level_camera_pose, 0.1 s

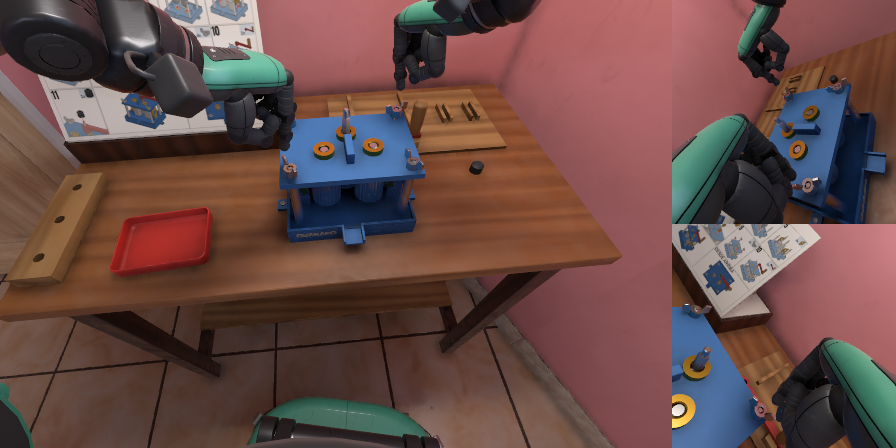R 98 244 438, -11 98 14, -57 -18 80, 0, tips 21 44 80, 17 48 125, 6 43 75, -10 40 66, -22 39 59. L -73 244 303, 12 99 12, -68 17 -71, 0, tips 21 -44 80, 17 -48 125, 6 -43 75, -10 -40 66, -22 -39 60. Base. Head 6 46. Camera 1266, -1 81 58, 100 2 0
R525561359489598514443482580000t500500500i500500500m500500500r500500500l500500500 L482561326512599512432517429000t500500500i500500500m500500500r500500500l500500500 B500500500 E500500

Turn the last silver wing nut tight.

R524564362i500499500 L484564327m500499501
